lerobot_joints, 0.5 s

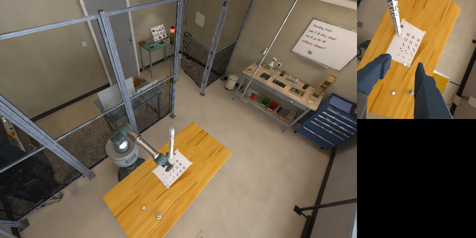R joints -10 24 84 20 65 83, 613 176 547, 8 32 -94, 98 14 13, 58. Torso joints 381. Base. Camera 959 -202 1926, -38 48 -79, 72 69 8
{"j1.pos": -9.7, "j2.pos": 23.8, "j3.pos": 84.4, "j4.pos": 19.6, "j5.pos": 65.2, "j6.pos": 83.0, "grip.pos": 64, "t1.pos": 381.1, "forward.pos": 0.0, "left.pos": 0.0, "turn_left.pos": 0.0}

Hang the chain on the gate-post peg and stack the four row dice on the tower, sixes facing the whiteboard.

{"j1.pos": -8.9, "j2.pos": 33.3, "j3.pos": 84.1, "j4.pos": 3.7, "j5.pos": 57.0, "j6.pos": 81.5, "grip.pos": 64, "t1.pos": 381.1, "forward.pos": 0.0, "left.pos": 0.0, "turn_left.pos": 0.0}
